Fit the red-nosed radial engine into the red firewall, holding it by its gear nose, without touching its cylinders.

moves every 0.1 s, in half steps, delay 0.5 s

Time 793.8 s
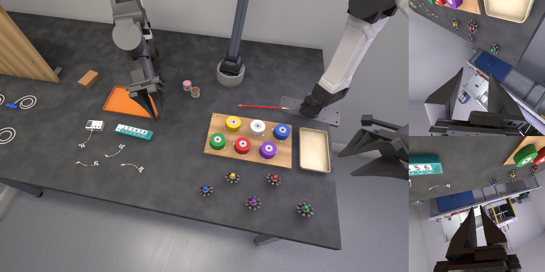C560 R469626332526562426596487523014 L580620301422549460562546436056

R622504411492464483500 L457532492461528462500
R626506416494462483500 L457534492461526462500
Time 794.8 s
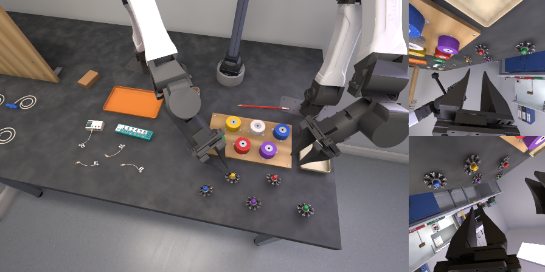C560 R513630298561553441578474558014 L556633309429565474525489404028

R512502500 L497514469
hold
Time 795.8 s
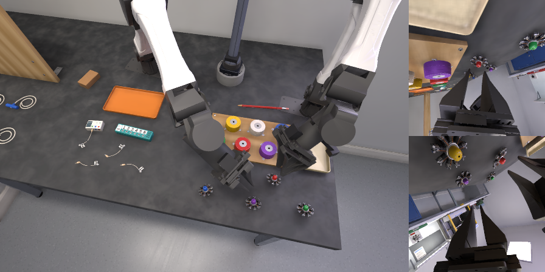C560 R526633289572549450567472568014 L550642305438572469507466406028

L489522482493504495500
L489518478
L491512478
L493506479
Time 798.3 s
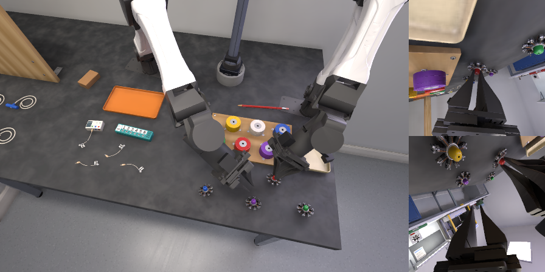C560 R526633289572548450567472568014 L548646302439573468505463407010

L458426567553540536500
L451424570553538536500
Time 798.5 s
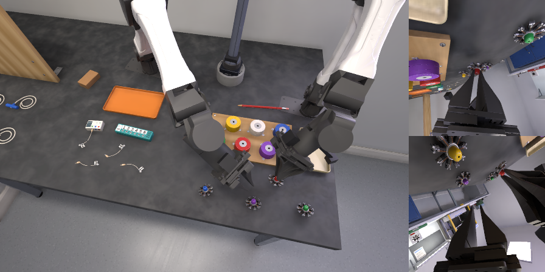C560 R526633289572548450567472568014 L548640299437571468506463407010

L447424569553538536500
L450430565548532533500
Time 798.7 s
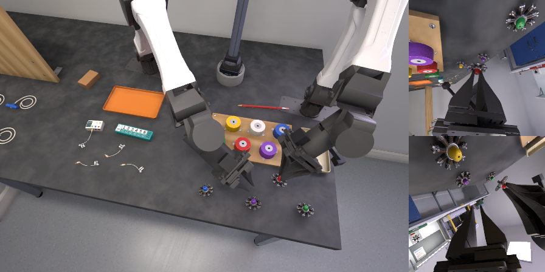C560 R526633289572548450567472568014 L547633297432568475503468405010

L459440561542526531500
L470454552533520523500
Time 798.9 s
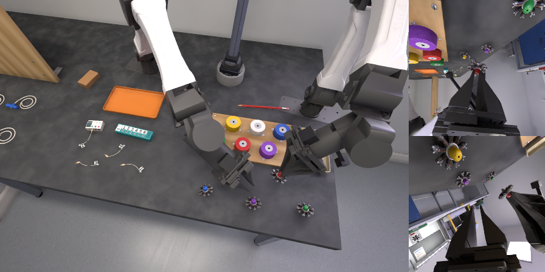C560 R526633289572548450567472568014 L545627299425565486498477403010

L477466543524514518500
hold
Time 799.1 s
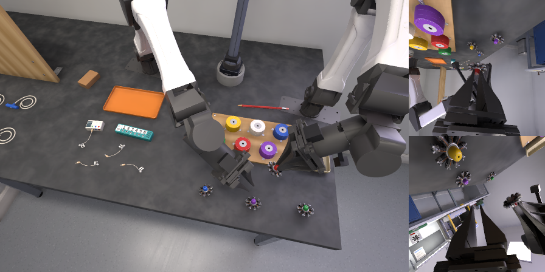C560 R526633289572548450567472568014 L542622301420560500491487401010

hold
hold
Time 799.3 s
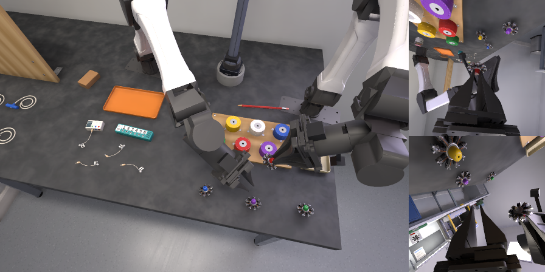C560 R526633289572548450567472568014 L538617304416554511484496401010

L497492506503502505500
hold
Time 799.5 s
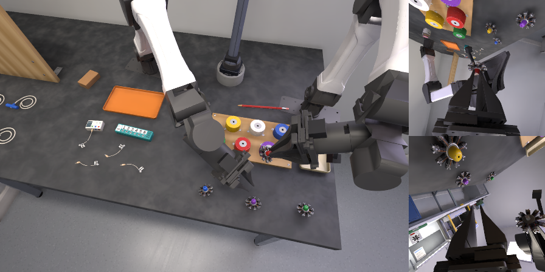C560 R526633289572548450567472568014 L536614307414548519480502402010

hold
R485506520505504507500 L494504513499500496500
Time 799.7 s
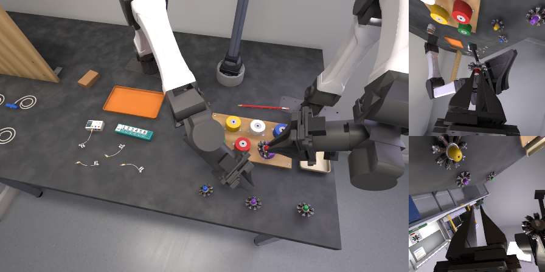C560 R526633289572548450567472568014 L535613309414546522478505403010

R468506538508510511500 L491514523496500487500
R442506562515520520500 L488526537494496475500
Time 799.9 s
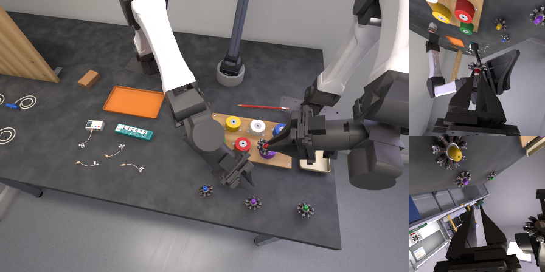C560 R526633289572548450567472568014 L535613310414545523477506403010

R424504576518530527500 L488540539489492462500
R408508585522536532500 L486548536487488454500
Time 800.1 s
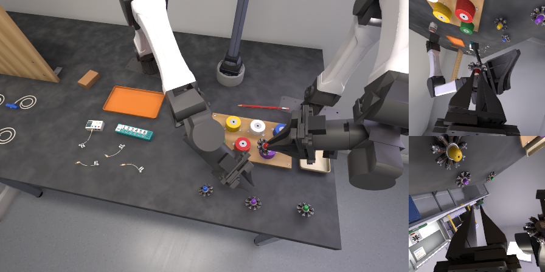C560 R526633289572548450567472568014 L535612310414545523477507403010

R399514592525542536500 L485554530485484449500
R393522595527544536500 L484558524483480449500
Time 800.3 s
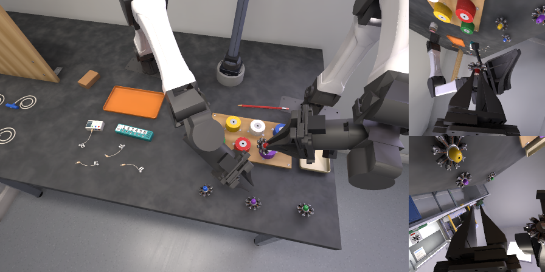C560 R526633290571549450567471568014 L534613311414545524476507403010

R391526593527546538500 L485560520482478447500
R401528584525542534500 L487562516481476449500
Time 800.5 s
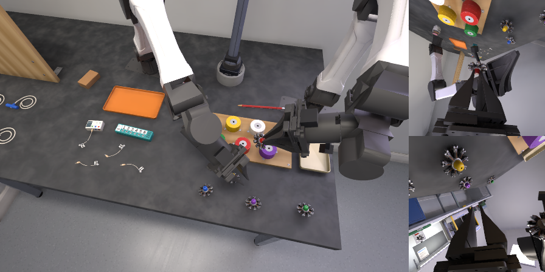C560 R522633294568553449571473565014 L533614315416549525475507403010

R415526570522536530500 L488564510481476451500
R434522553517528523500 L491558503480476455500
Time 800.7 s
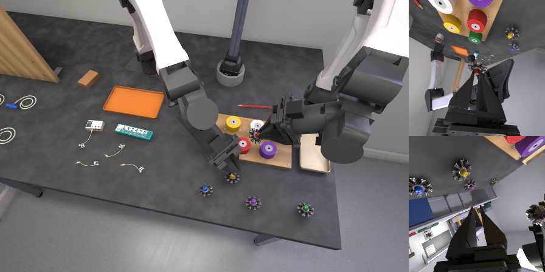C560 R517632300561559446577475559014 L532617320422557525475507404010

R452518537513520518500 L492552497483478463500
R470512524508514511500 L496540489486480474500
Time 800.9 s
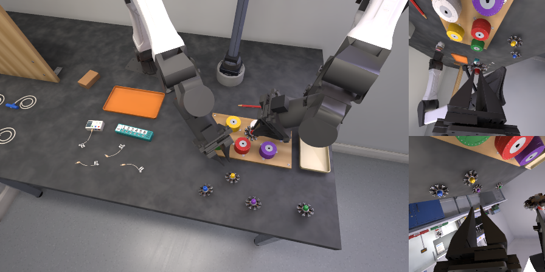C560 R510632307551565444583478551014 L530621324429567522476507403010

R482508515 L500528486488484484500
R488504510 L500518484
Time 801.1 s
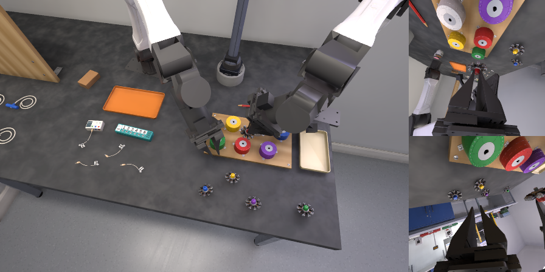C560 R503634313541572444589482542014 L528625327437575519478506403010

hold
hold
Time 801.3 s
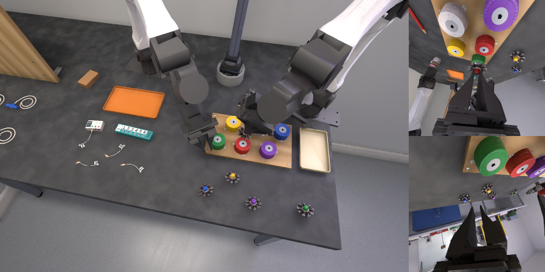C560 R499635316533576444592486536014 L527630329445582515482505402010

hold
hold
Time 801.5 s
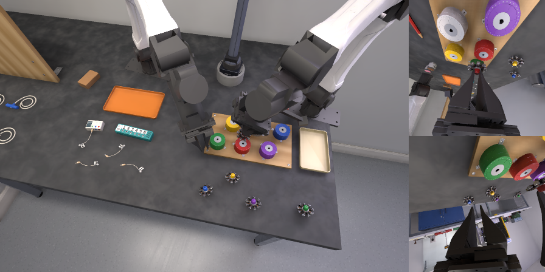C560 R497636317530578444594487533014 L527633330450586510485503401010

hold
hold
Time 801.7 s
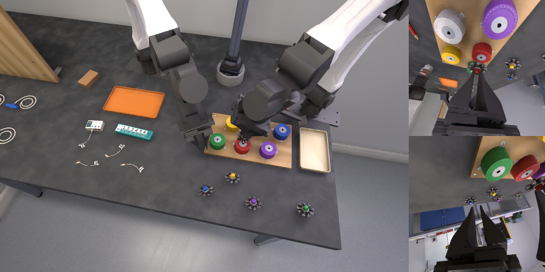C560 R497636318529578444594488532014 L527634329452587508487502401010

L497506495500500500500
L497510493502502500500
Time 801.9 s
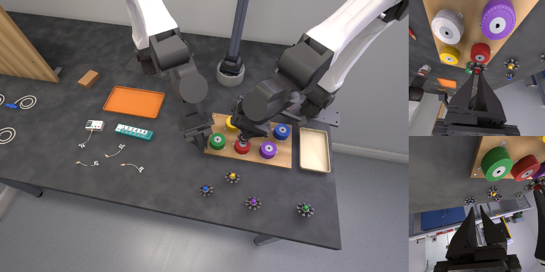C560 R497636318529578444594488532014 L527634328452588507488501401010

L495514493
L495514493502504500500
L495514495502506502500
L494516497
